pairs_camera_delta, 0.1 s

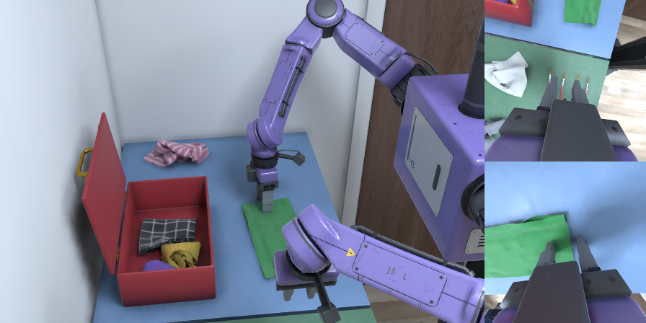R 59 106 1383, 2 84 54, -20 -53 83, 44. L 97 222 907, -2 55 83, 99 -8 7, 30. Base. Camera 890, -2 -82 -57

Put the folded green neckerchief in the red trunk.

R: position x=+1 y=+5 z=-3 rotation rx=-0.6 ry=+0.3 rz=-0.4 grip=-7 | L: position x=-1 y=+1 z=+0 rotation rx=+0.0 ry=+0.0 rz=+0.0 | base forward=+0 left=+0 turn_left=+0.0
